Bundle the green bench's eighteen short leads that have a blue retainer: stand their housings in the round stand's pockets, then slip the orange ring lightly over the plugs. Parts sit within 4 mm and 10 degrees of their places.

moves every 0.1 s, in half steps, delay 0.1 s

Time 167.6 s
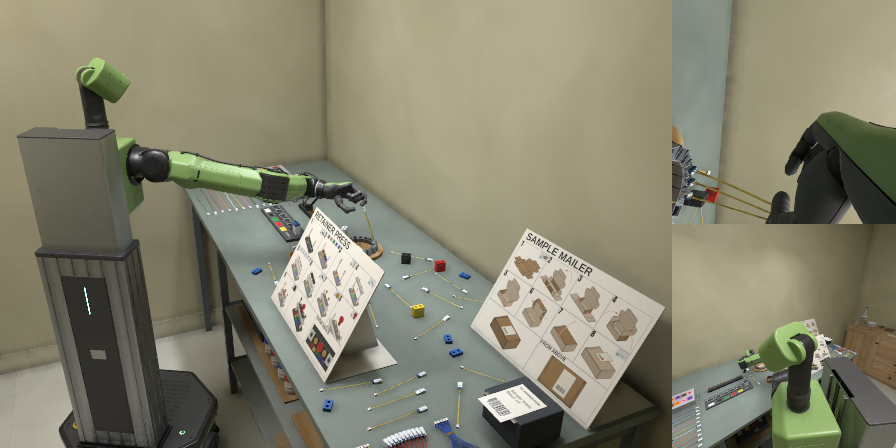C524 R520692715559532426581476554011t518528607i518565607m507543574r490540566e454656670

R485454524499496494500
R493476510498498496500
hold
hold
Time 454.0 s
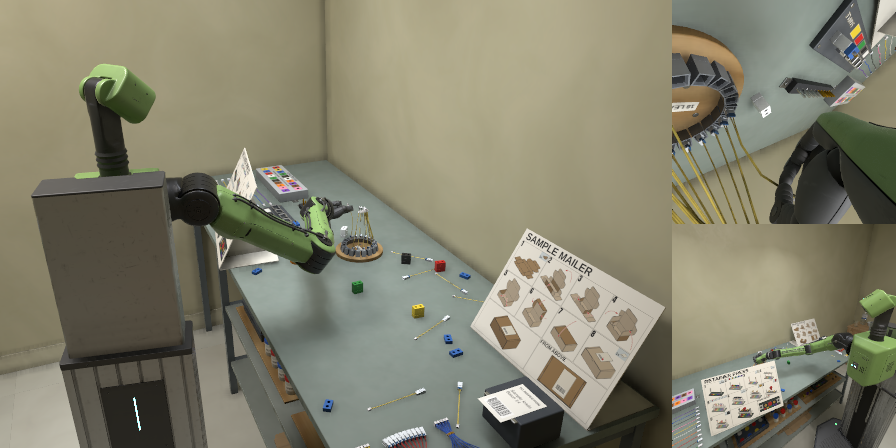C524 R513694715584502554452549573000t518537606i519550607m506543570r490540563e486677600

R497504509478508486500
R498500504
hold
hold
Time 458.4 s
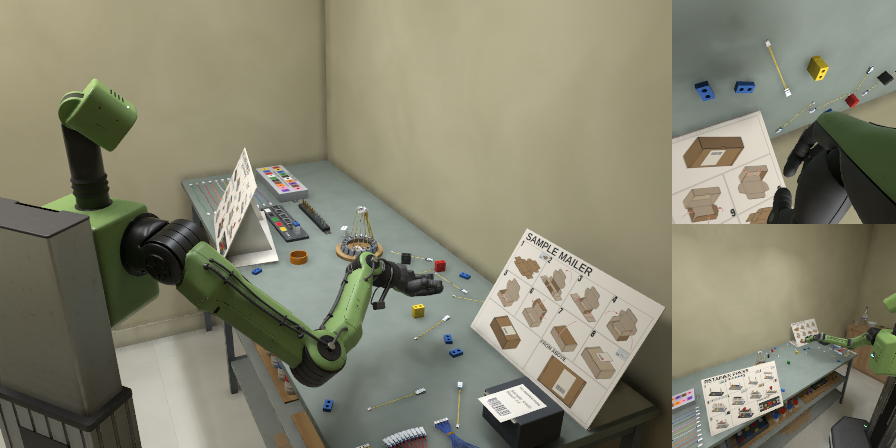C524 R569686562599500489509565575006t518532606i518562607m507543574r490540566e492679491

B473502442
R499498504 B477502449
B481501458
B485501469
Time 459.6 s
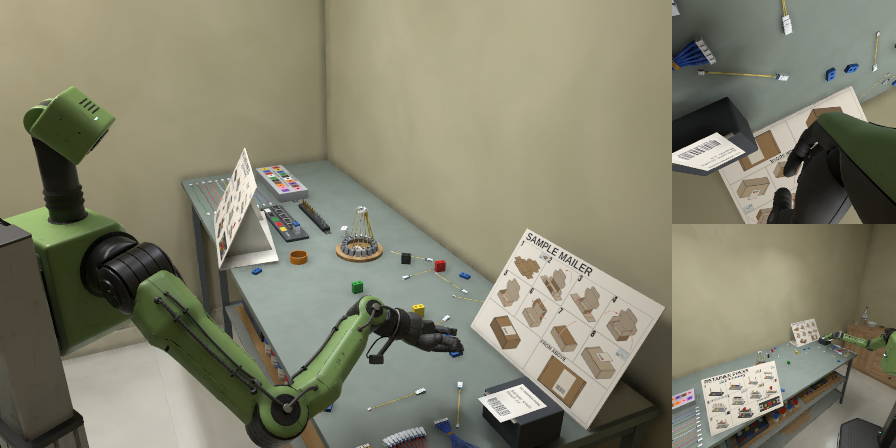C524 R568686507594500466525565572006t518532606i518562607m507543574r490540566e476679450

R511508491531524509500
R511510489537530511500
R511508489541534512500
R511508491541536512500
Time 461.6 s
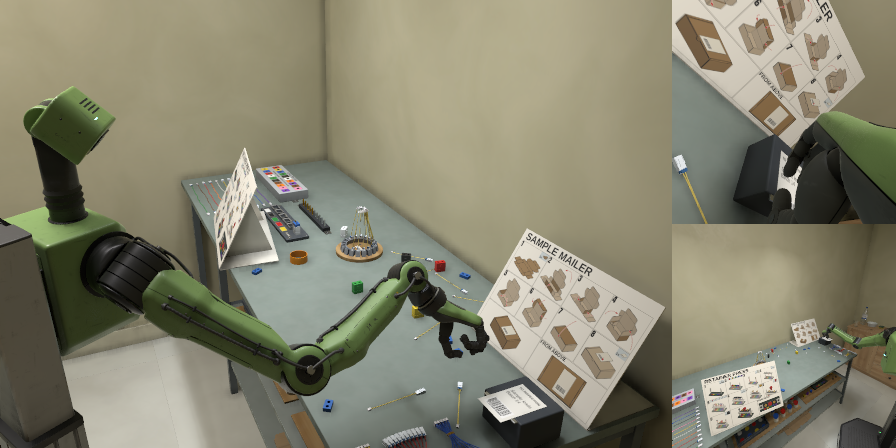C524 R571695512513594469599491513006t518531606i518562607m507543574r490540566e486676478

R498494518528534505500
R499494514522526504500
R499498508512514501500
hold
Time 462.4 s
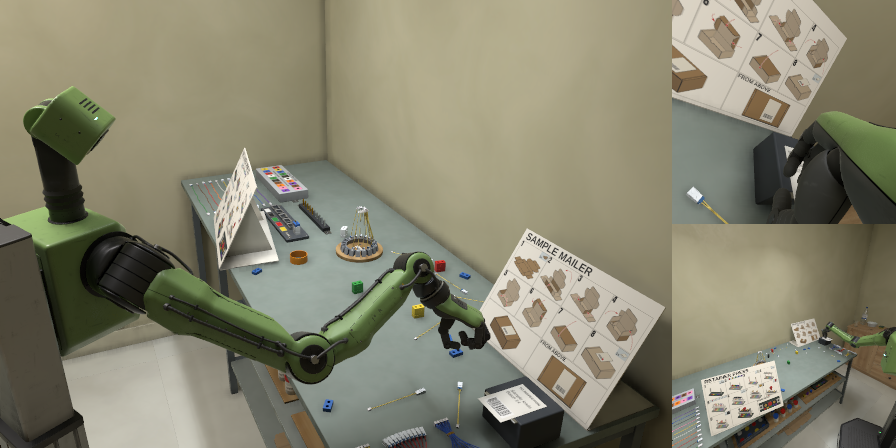C524 R570694516505599486599494488006t518531606i518562607m507543574r490540566e488673483

R507554513510508499500
R508580519516510499500
R508594521518512498500
R502594518516510497500
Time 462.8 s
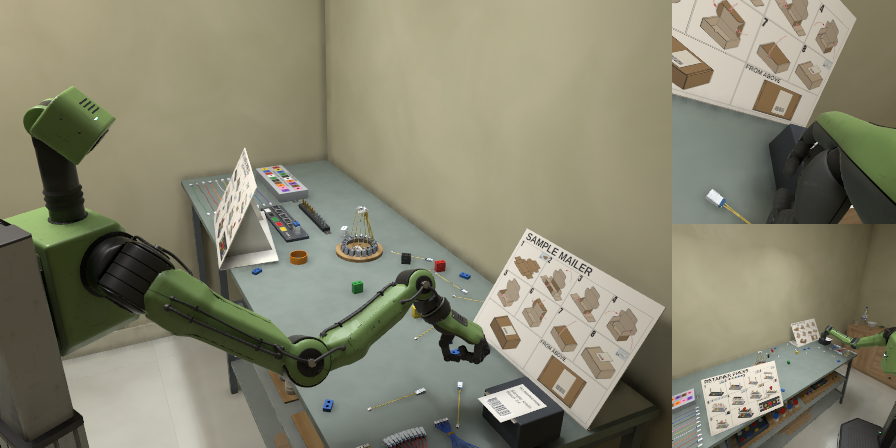C524 R572707519504600495598495482006t518531606i518562607m507543574r490540566e486676484

R501584512514506499500
R499568506
R500556502504500500500
R500538500
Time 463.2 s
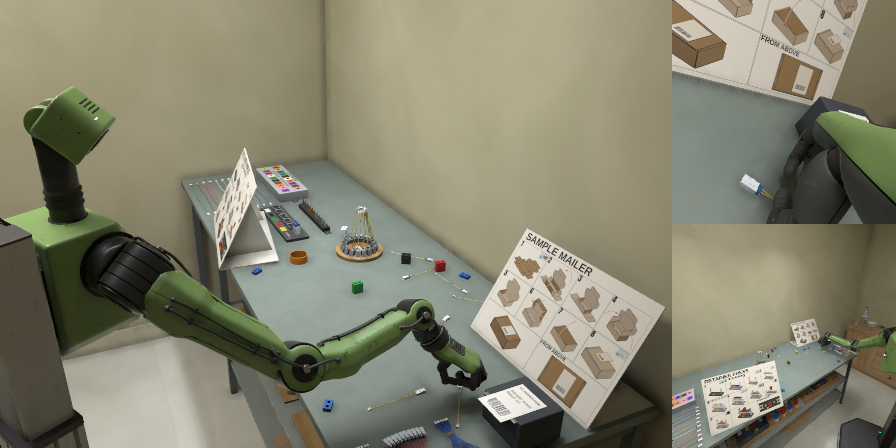C524 R572723522504600502597496478006t518531606i518562607m507543574r490540566e482680486

R500526502502498498500
R500518500
R498514500
hold
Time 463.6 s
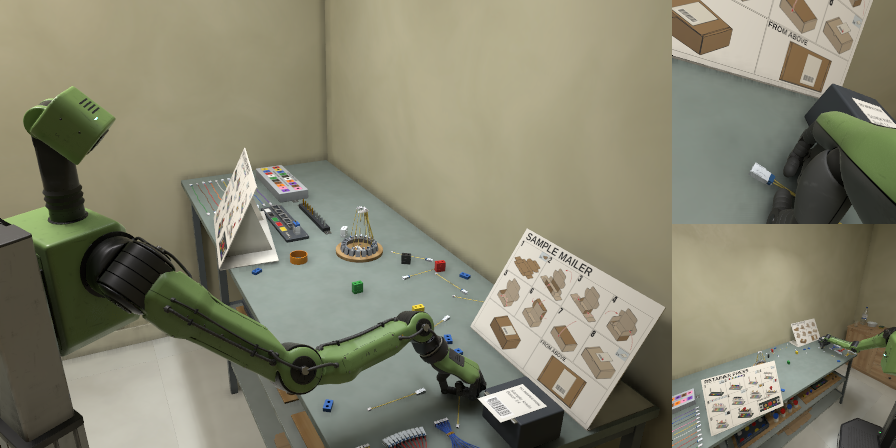C524 R572730522505600504598496478006t518531606i518562607m507543574r490540566e481681486

Rt500500501
R500504500
hold
Rt500503501i500496500
R500502500t500504501i500496501
R502500498i500496501
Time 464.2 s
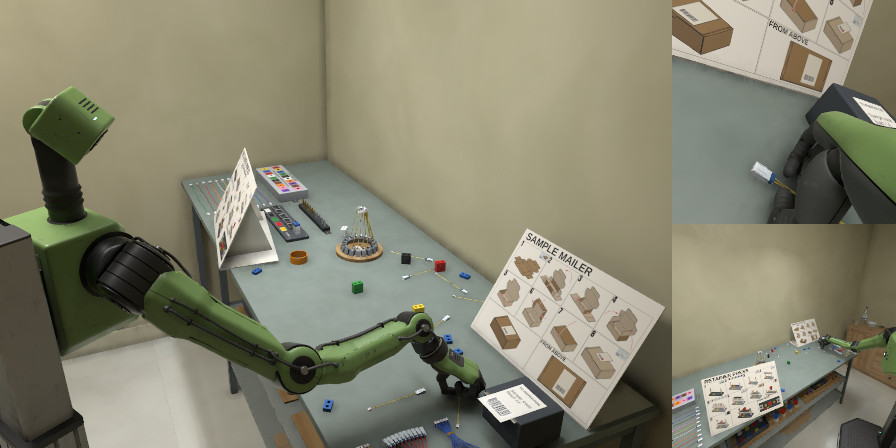C524 R572730522505600505598496479004t517533606i518561607m507543574r490540566e481681486

R502500498t500503500i500495500
Ri500495500
Ri500495500
Rt500502500i500495500
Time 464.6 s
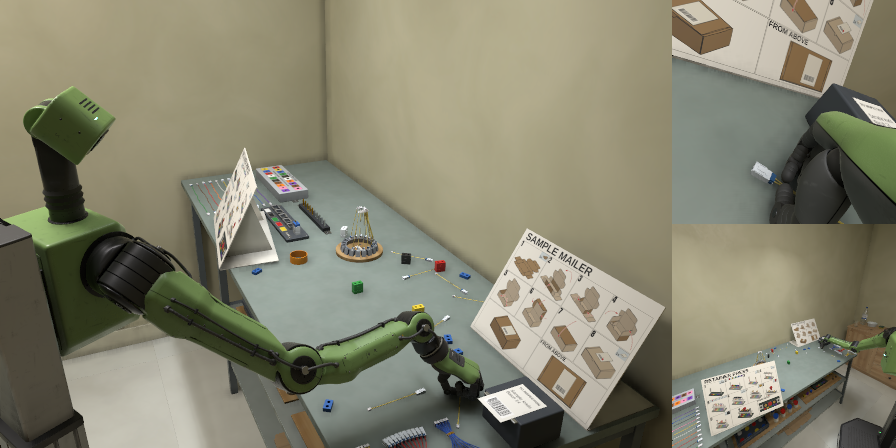C524 R572730522505600504598496479000t517537606i519555608m507543574r490540566e481681486

Ri500497500
Rt500503501
R500500500t500504500
Rt500500499i500498499
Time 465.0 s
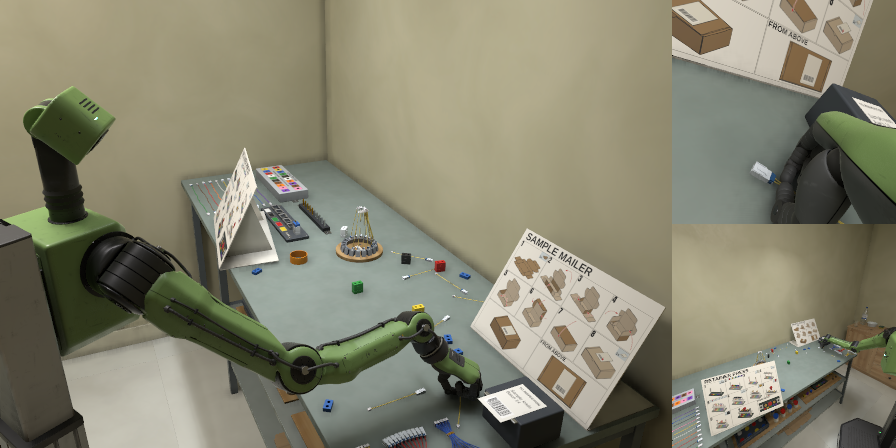C524 R572730522505600504598496479000t517539607i519552608m507543574r490540566e481681486

Rm500500498r500500499
Rr500500498
Rt501501500i501497499m500500498
Ri500498499m500501498r500500498
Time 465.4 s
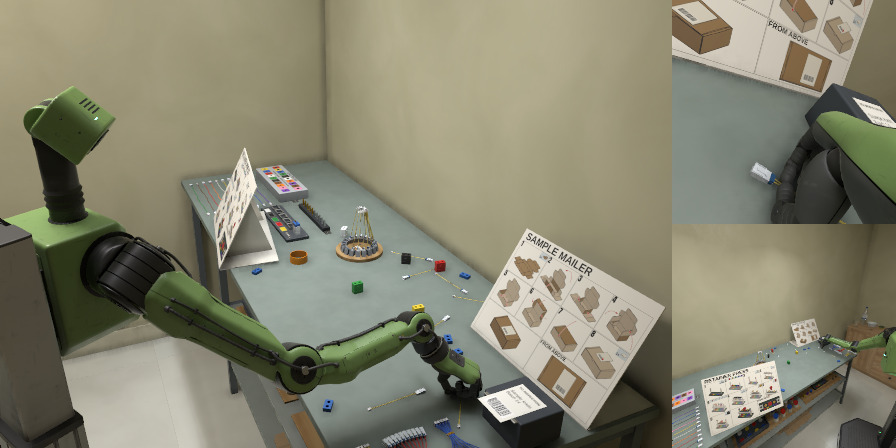C524 R572730522505600504598496479000t517538606i519551608m507543572r490540564e481681486

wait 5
R500502500
hold
hold
R500494500
R500486500
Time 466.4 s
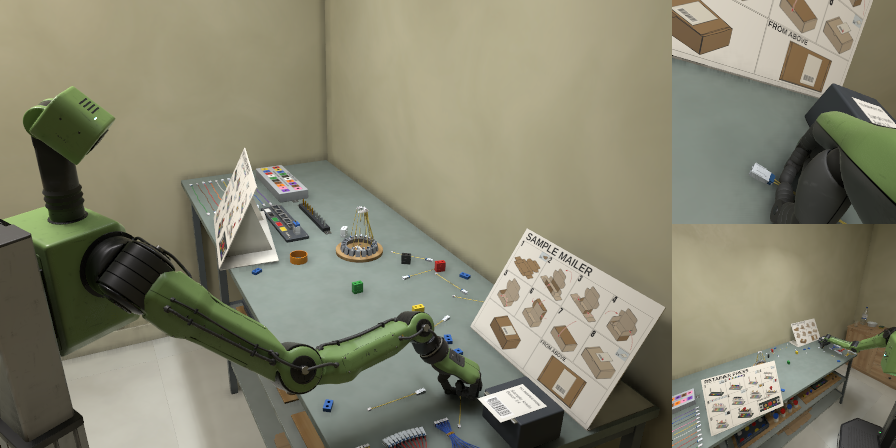C524 R572730522505600504598496479000t518538606i519551608m507544570r490540563e481681486

R500480500498502500500
R500474500
R500464500498502500500
R500452500498504500500
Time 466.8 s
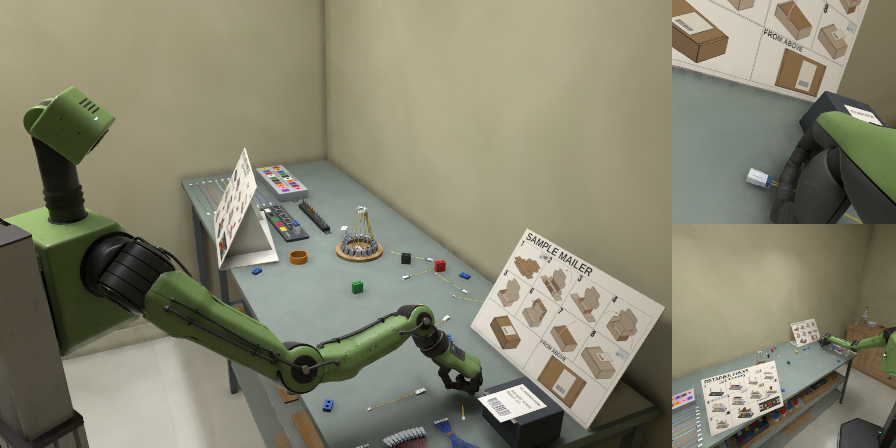C524 R572725522505600503597496478000t518538606i519551608m507544570r490540563e482681486

R500434502
R500418504498502498500
R495404514496496498500
R489400533496488500500
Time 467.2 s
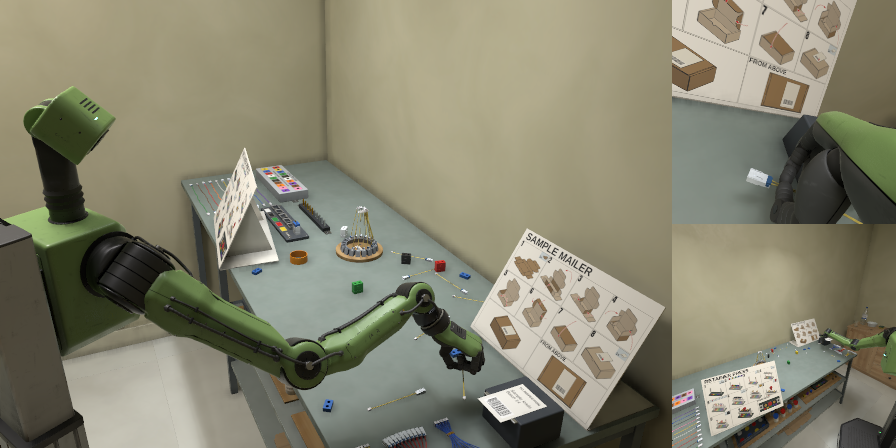C524 R572710522506600502597494476000t518538606i519551608m507544570r490540563e484678486

R474414564494474499500
R459438593496464502500
R448462608498462504500
R442478611500464504500t499502499
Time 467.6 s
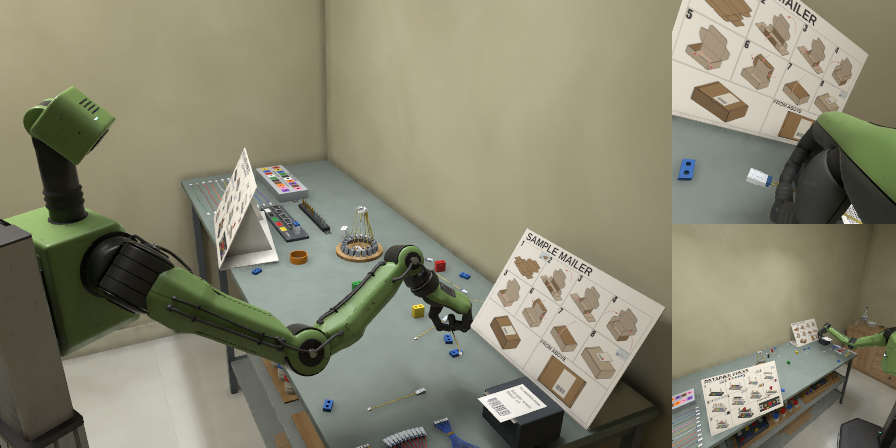C524 R566694537506600500600494496000t518538606i519551608m507544570r490540563e485675492

R434494608501468508500
R432502608503472514500
R428510604500476520500
R429516596498482526500
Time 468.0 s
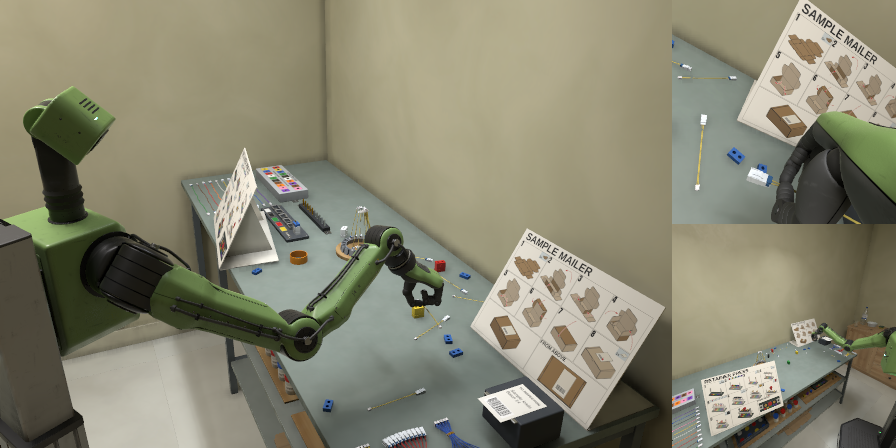C524 R551693560498600501598502519000t517539606i519551608m507544570r490540563e481676506

R437518579495488528500
R449514558496492526500
R469508531497496516500
hold
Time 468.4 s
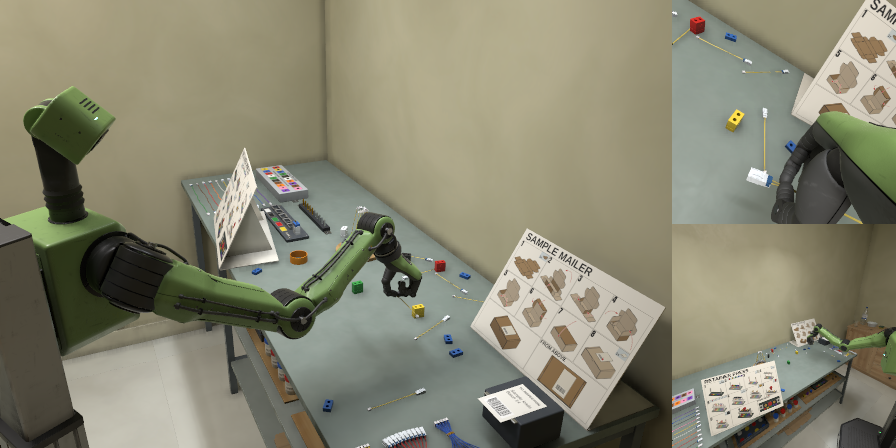C524 R538696574480598497594520527000t517539606i519551608m507544570r490540563e477672519

hold
hold
hold
B500500501
B501500509
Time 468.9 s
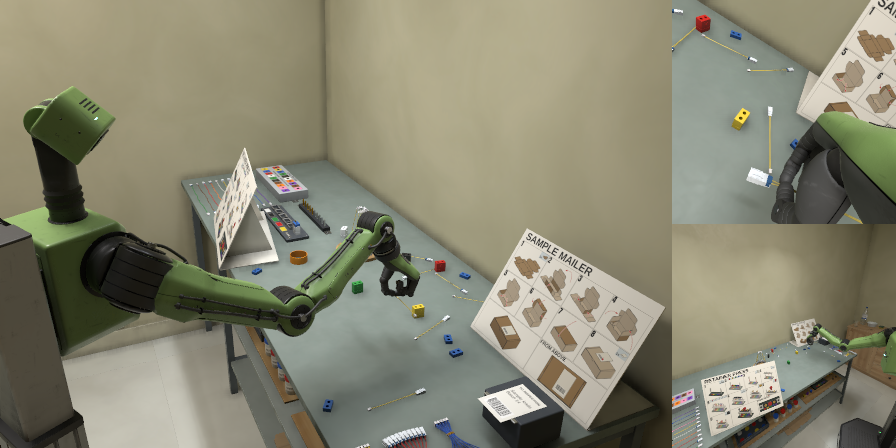C524 R538696575479598497594521527000t517539606i519551608m507544570r490540563e477671521

B502500523
R500500504 B503500540
B504500554
R497500504 B505500563
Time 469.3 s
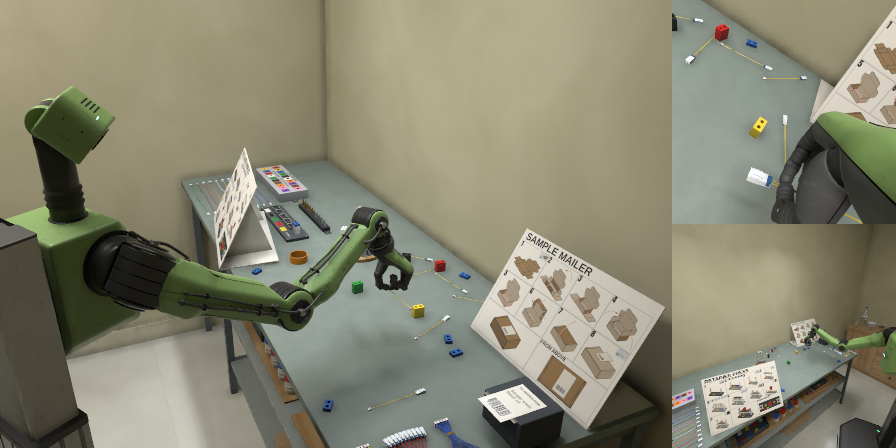C524 R533696585479598496592521533000t517539606i519551608m507544570r490540563e475671528

B506500569
B506500570
B506500567
B505500560
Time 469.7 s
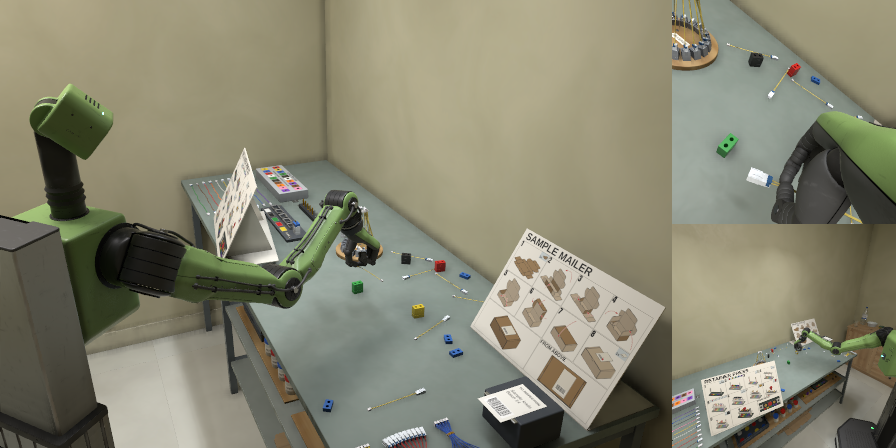C524 R513696618480598492584521550000t517539606i519551608m507544570r490540563e467671550

B504500549
B503500534
B502500517
R501500498
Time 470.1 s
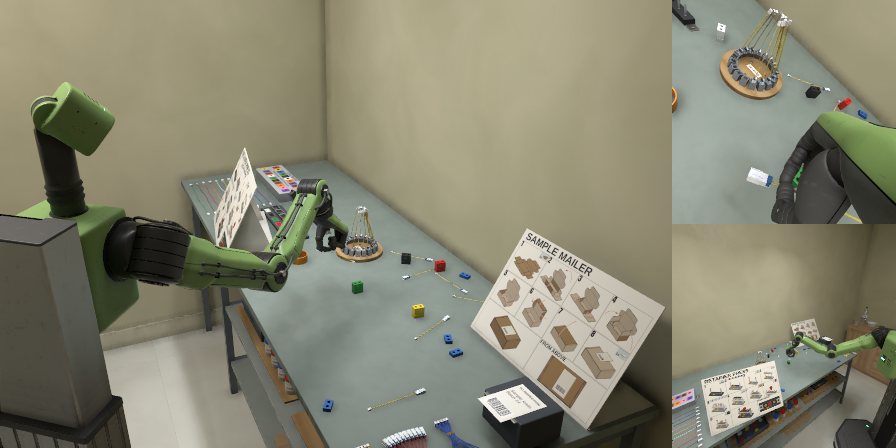C524 R493696639482598489575521562000t517539606i519551608m507544570r490540563e459671565

R504500497
hold
hold
hold
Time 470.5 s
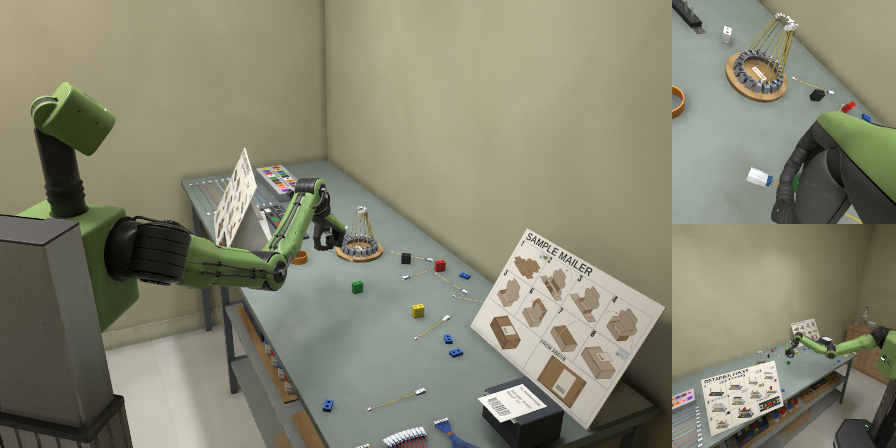C524 R493696640482598489575521563000t517539606i519551608m507544570r490540563e459671566

R481484514508504502500
R459466528516506504500
R435452539522506505500
R417450546526504507500
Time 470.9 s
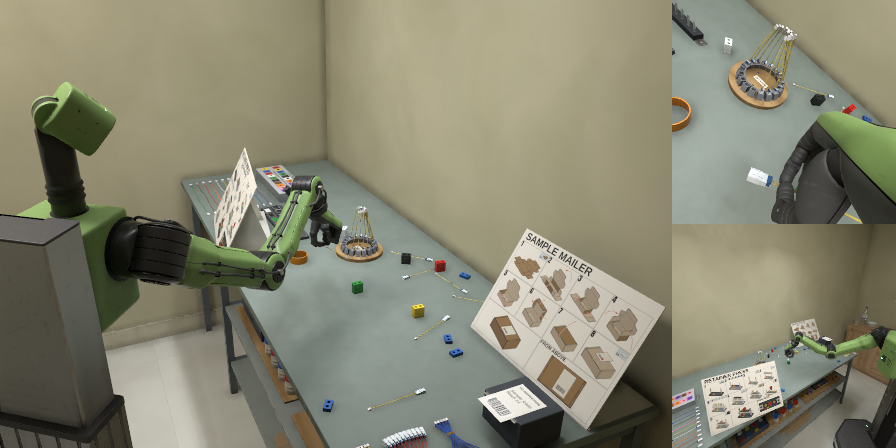C524 R489693643480598495576519562000t517539606i519551608m507544570r490540563e457671567

R403470542525490505500
R398498535520472497500
R409530520511458488500
R423550507505452482500
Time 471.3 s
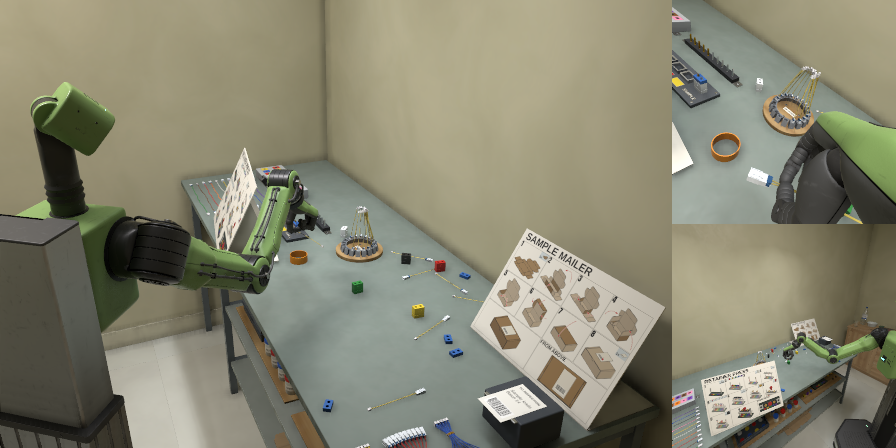C524 R470686652478597510570509570000t517539606i519551608m507544570r490540563e447676568

R431562496500450479500
R439566491498454478500
R459580487498464483500
R485592482498478487500
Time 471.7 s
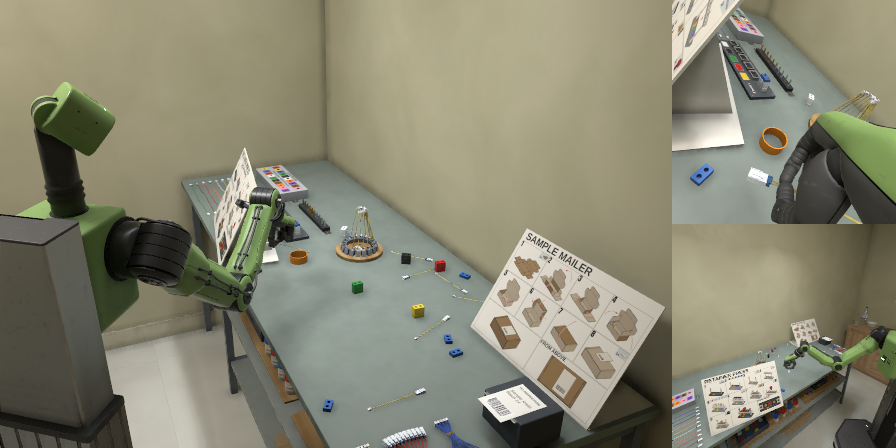C524 R456699651490599505542500591000t517539606i519551608m507544570r490540563e437686564

R510592483499494493500
R527584485499504497500
R527572488500508500500
R521558491500506500500
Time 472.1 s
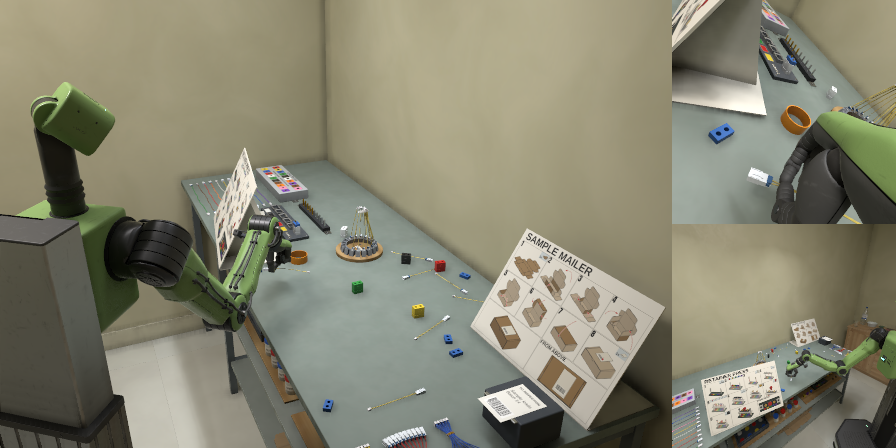C524 R456718648496600503535498594000t517539606i519551608m507544570r490540563e435693556

R516542493500504500500
R512528495
R506520497500502500500
R504516497
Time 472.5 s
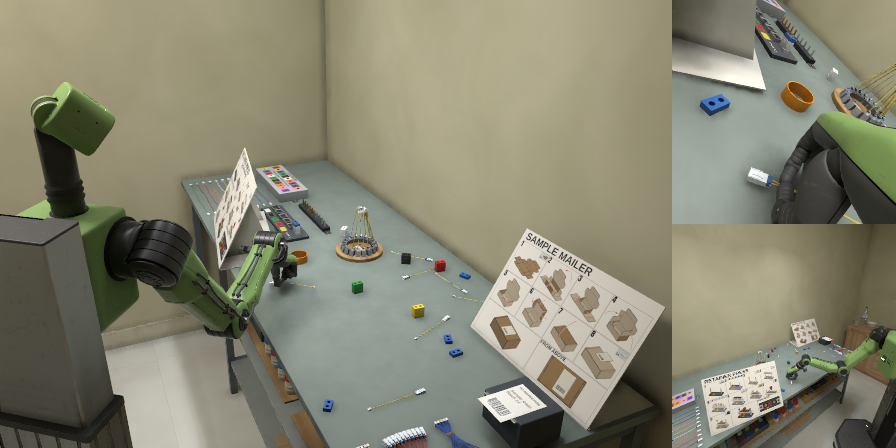C524 R460727647496600503538498592000t517539606i519551608m507544570r490540563e436695552

R503508499
R503502499
hold
hold
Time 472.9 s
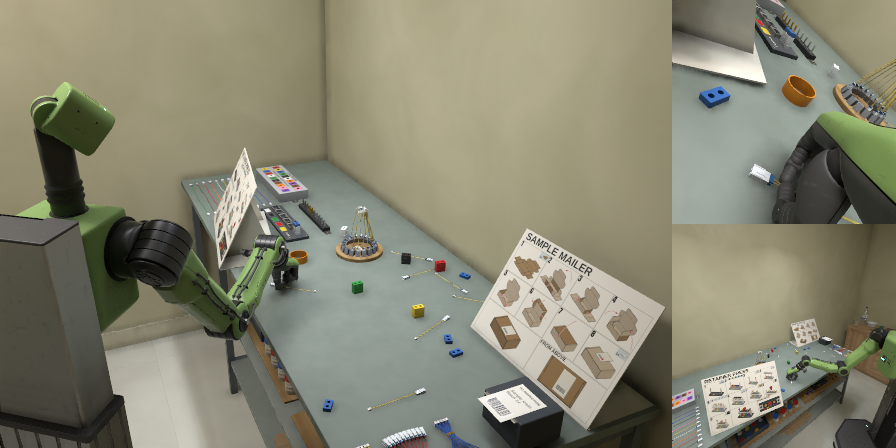C524 R460729646496600503539498592000t517539606i519551608m507544570r490540563e437696552

Rt501501500i500499500
hold
Rt500499500i500501500
Rt500498500i500502500
